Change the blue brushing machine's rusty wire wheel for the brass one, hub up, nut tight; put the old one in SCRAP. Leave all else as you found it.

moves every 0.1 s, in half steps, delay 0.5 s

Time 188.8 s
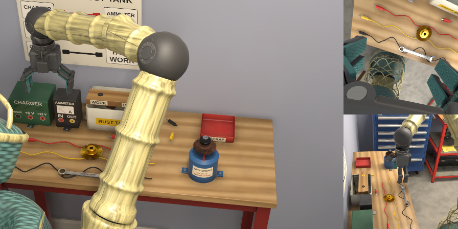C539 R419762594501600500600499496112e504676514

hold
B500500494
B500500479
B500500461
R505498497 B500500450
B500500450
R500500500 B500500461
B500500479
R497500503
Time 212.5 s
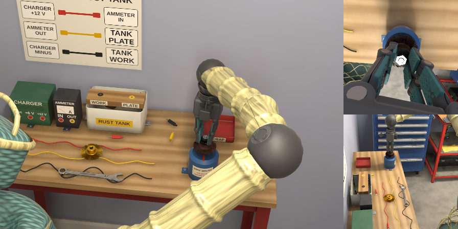C539 R538792582500600500592500460024e563703468

R497498500500620500500e421442522
R499500501500618500500
R500500500499618501500e409450530
R499498499499618501500e409458533
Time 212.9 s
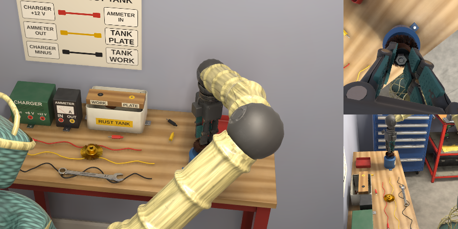C539 R538792582499600500529500404024e552691470

R499498499500616500500e406462535
R499498501500582500500
R499500501499536499476
hold
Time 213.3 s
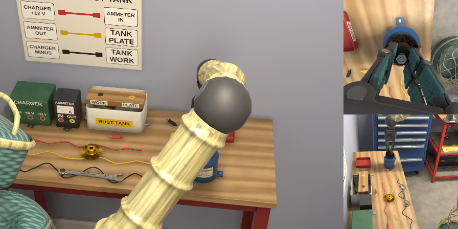C539 R538792582500600500444500417024e534678475

hold
hold
R499498501500496500500
R497498500501464501500e538512482
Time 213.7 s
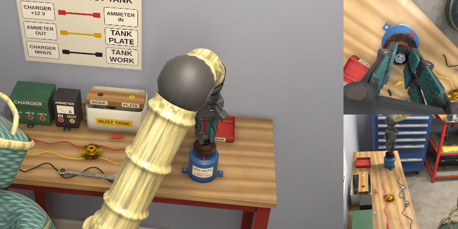C539 R538792582500600500404500474024e516671482

R497498500501416501500e577526466
R497498500501388501500e599540461
R497498500501380501500e603548462
R496498501501380501500e598554466
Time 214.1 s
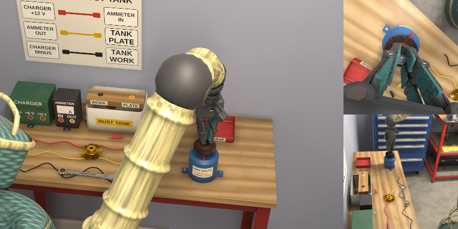C539 R538792582500600499403500475013e514670483

R496498501501380501500e594558470
R496498501501380501500e589562474
R496498501501380501500e582562478
R497498500501382501500e575562482
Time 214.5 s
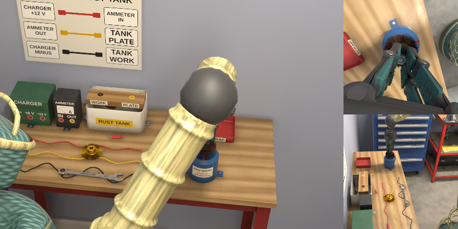C539 R538792582500600500436500423013e527675477

R497498500501384501500e567562486
R497498500501384501500e560560489
R497498500503386500500e553558490
R497498500503388500500e547556493
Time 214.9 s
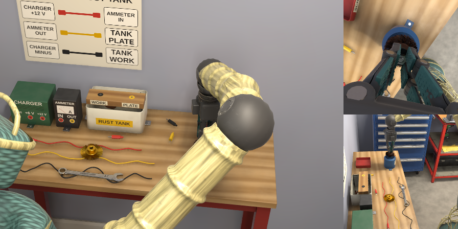C539 R538792582500600499521499402013e546686471

R497498500500390500500
R497498500500390500500e536550498
R497498500501392501500
R497498500501392501500e531544499
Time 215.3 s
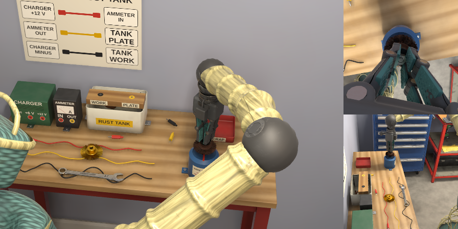C539 R538792582500600500588500453013e560699469

R497498500501392499500
R497498500501392499500e524538500
R497498500500392500500
R497498500501392501500e520536501
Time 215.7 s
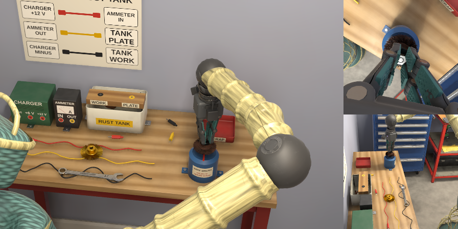C539 R538792582500600500594500533013e569710468

R497498500501394501500
R497498500500396500500e515530502
R497498500501396499500
R497498500500398500500
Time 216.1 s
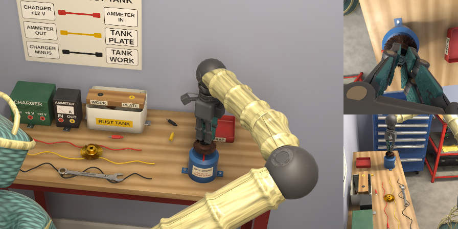C539 R538792582500600500541500591013e574718468

R499498499500398500500e511526501
R499498499501396501500
R499498499500396500500
R499498499501398499500e510522502
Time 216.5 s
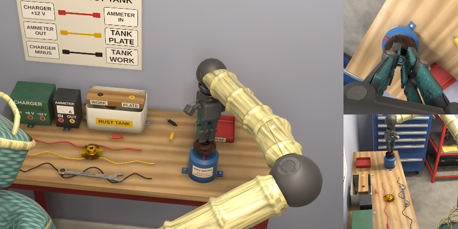C539 R538792582500600499463501593013e578725468

R497498500501398499500
R499498499500420500500
R499498499500460500500
hold
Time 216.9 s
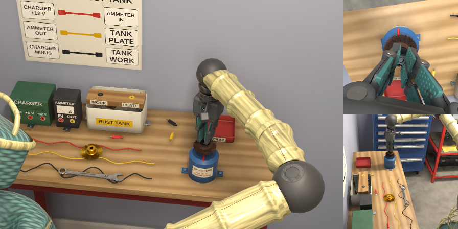C539 R538792582500600499408500540013e580730469

hold
R499498499500502500511
hold
hold
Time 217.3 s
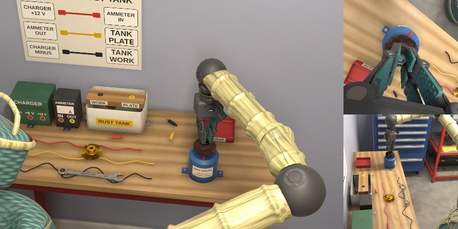C539 R538792582500600500403500477013e582733469

R499498501
R499498501500508500500
R499498501500544500500e500498500
R499500501500582500500
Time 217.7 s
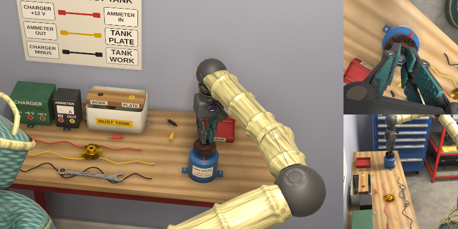C539 R538792582500600500403500476019e582734469

R497500500500600500500
R499498499500602500500
R499498499500602500500e492482497
R500500500499604501500
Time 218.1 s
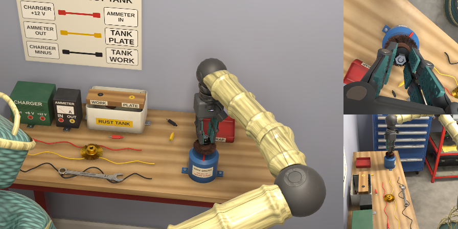C539 R538791582500600500402500482024e582733469

R499500501499604501500
R497498500500604500500e490478498
R497498500500602500500
R500500500500602500500
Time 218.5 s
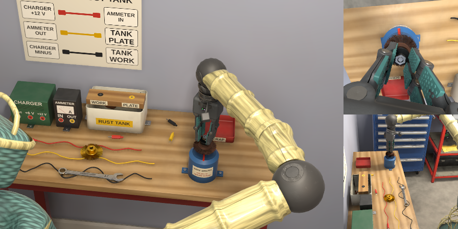C539 R538791582500600500415500553024e580730469

R500498500500604500500e486472496
R497496500500604500500
R497498500500606500500e482470497
R497500500499608501500
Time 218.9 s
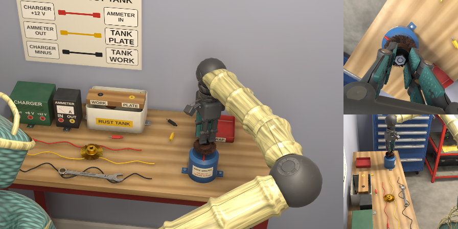C539 R538792582500600500478500597024e578725468

R500500500499608501500e477464499
R500498500500608500500
R499498501500608500500e473460500
R497498500500608500500
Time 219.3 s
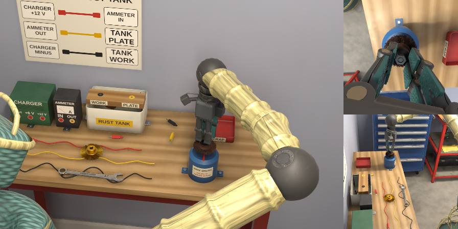C539 R538791582500600500553500585024e575719468

R500498500500610500500e464454502
R497498500499612501500
R497498500499612501500e453448507
R497500500500612500500e450448507
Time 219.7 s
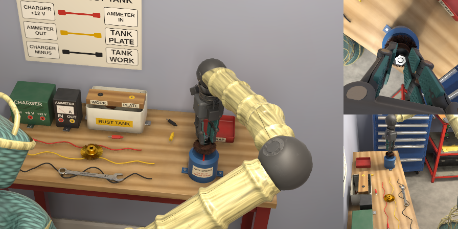C539 R538792582500600500598500519024e570711468

R500498500500614500500
R500498500499616501500e435442515
R497498500499618501500e430444517
R497500500500620500500e422444521
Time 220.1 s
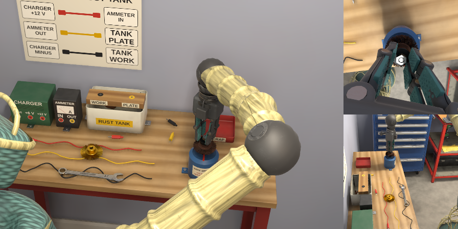C539 R538792582500600500580500440024e562701468

R500498500500618500500
R499498501500618500500e410448529
R499498501500618500500
R500500500499616501500e406460535
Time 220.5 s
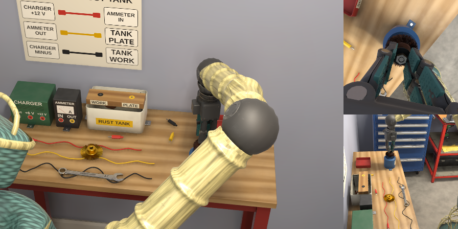C539 R538791582500600500506500400024e549688471

R500498500500582500500
R499500499499536499476
hold
R500500500
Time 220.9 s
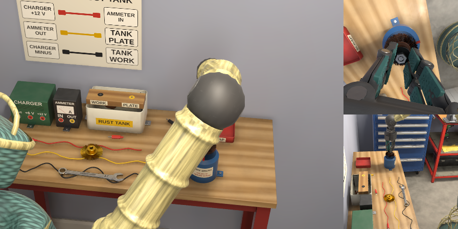C539 R538792582500600500425500433024e531677476

hold
R499498501500496500500
R497498500500462500500e539512484
R497498500500416500500
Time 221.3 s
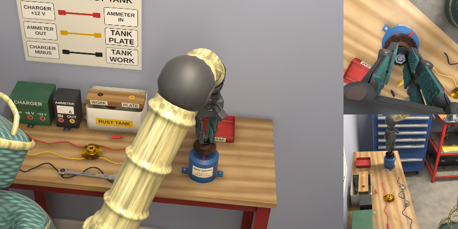C539 R538792582500600500403500477015e516671482

R497498500501388501500e599542461
R496498501501380501500
R496498501501380501500e601558466
R496498501501380501500
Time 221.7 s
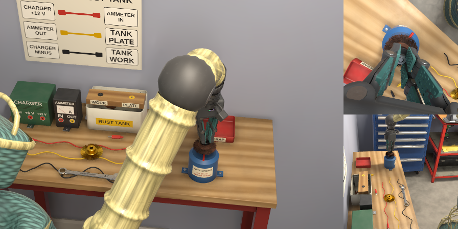C539 R538792582500600499404500473013e516671482

R497498503501380501500e591564476
R497498503501380501500
R499498501501380501500e576566483
R499498501501382501500
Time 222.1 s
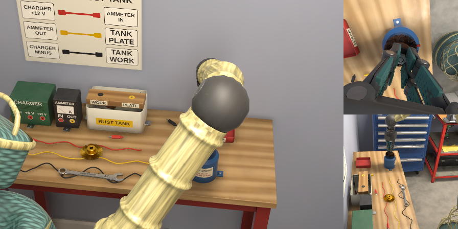C539 R538792582501600499454500411013e533678475

R499498501501384501500e559562491
R496498501500386500500e553560493
R496498501501388501500
R497498500501388501500e540552497
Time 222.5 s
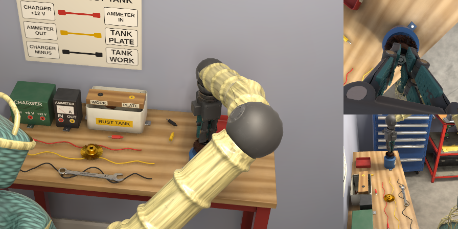C539 R538791582501600500540499409013e551690470

R497498500503390500500
R497498500501390501500e533546498
R497498500500390500500
R497498500501392499500e525542502
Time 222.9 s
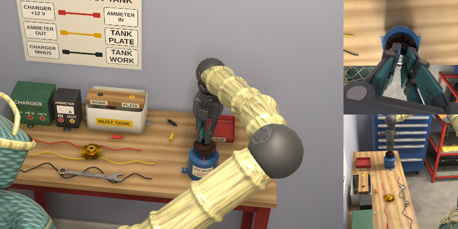C539 R538791582500600500596499471013e564703468

R497498500501392499500
R497498500501392501500
R497498500501394501500e520534501
R497498500501396499500
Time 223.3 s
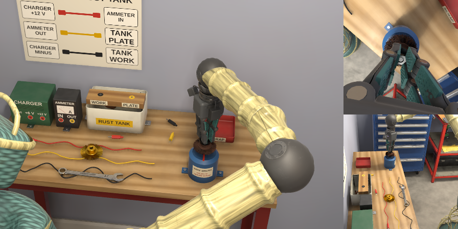C539 R538791582500600500586500551013e571713468

R497498500501398499500e515532502
R497498500500398500500
R497498500500396500500
R497498500501396501500e514528501
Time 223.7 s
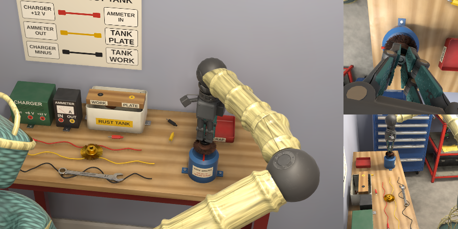C539 R538791582500600500523500597013e575720468

R497498500501396501500
R499498499500396500500
R499498499501396499500
R499498499501398499500e510524502
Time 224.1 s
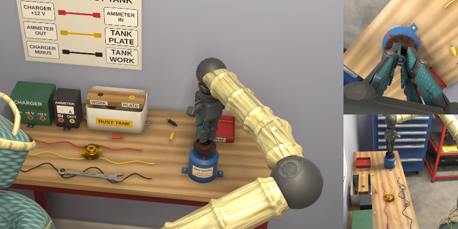C539 R538791582500600499448501585013e579726469

R497498500500418500500
R499498501500456500500
hold
hold
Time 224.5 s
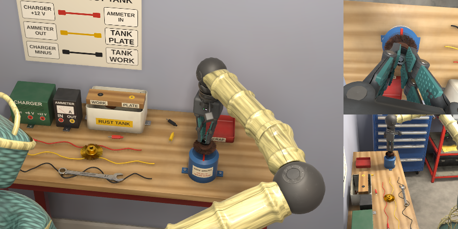C539 R538791582500600500403500523013e581731469

R499498499500500500511
hold
hold
R499500501
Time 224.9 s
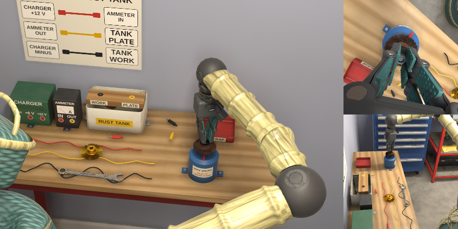C539 R538791582500600500403500475013e582734469

R499500501500506500500
R499500501500540500500
R499498499500580500500
R497498500500598500500e495484497
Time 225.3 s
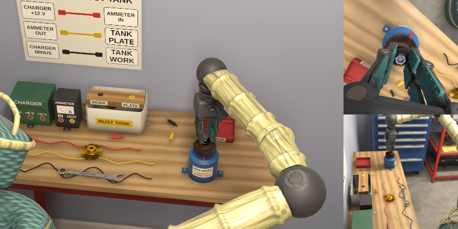C539 R538791582500600500403500475024e582734469

R497498500500602500500
R499500501499604501500
R500498500499604501500e492482497
R499498499500604500500
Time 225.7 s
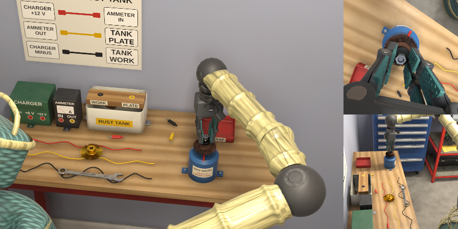C539 R538791582500600500401500488024e582734469

R499498499500602500500
R497498500500602500500e487474498
R499498501500604500500
R499500501500604500500e487476498
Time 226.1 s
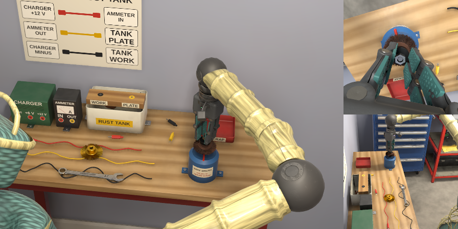C539 R538791582500600500420500560024e580729469

R499498501499604501500
R499500499499606501500e483470499
R499498499500608500500
R499498499500608500500e479466500
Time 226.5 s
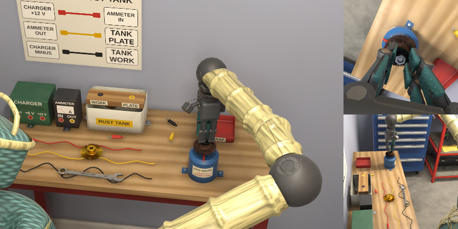C539 R538791582500600500494500600024e578724468

R499498501500608500500
R499500501499608501500e473460503
R497498500499608501500
R497498500500608500500e466456501
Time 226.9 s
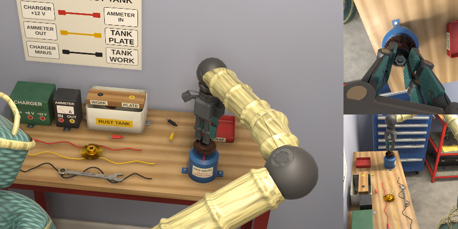C539 R538791582500600500568500574024e574718468

R497498500500610500500
R500498500500612500500e457450506
R500498500500614500500
R499500501499614501500e446446511
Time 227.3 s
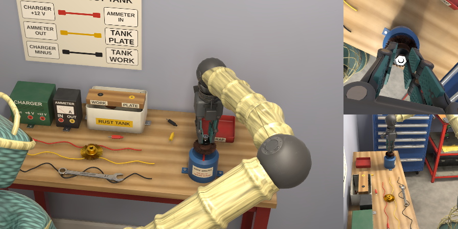C539 R538791582499600500600501501024e569710468

R499498501499616501500e440446513
R499498501500618500500e433444514
R499498499500618500500
R499498499500618500500e416444523
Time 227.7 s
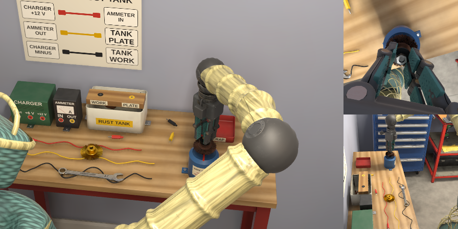C539 R538791582500600500568500426024e560699468

R499498501500620500500e413448526
R500500500499620501500
R499500499499618501500e406456535
R497498500500586500500
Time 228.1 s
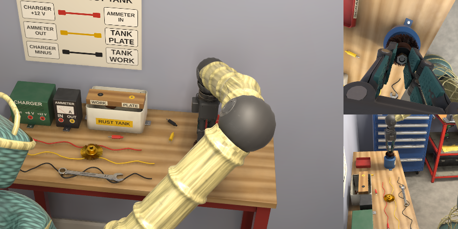C539 R538791582500600500497500400024e547687471

R500498500500538500476
hold
hold
hold
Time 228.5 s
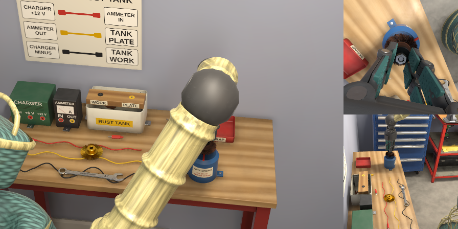C539 R538791582500600500413500450024e528675477

hold
R496500501501470499500e526510490
R496500501501424499500
R496500501500394500500e591540467
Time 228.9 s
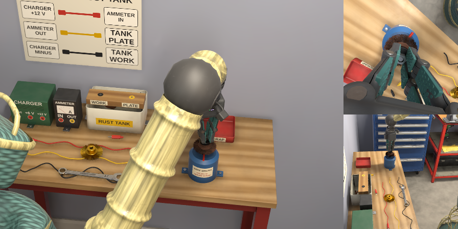C539 R538791582500600500403500476014e519671480

R497500503500384500500
R497500503501384501500e595556469
R497500503501384501500
R497500503501384501500e586562477
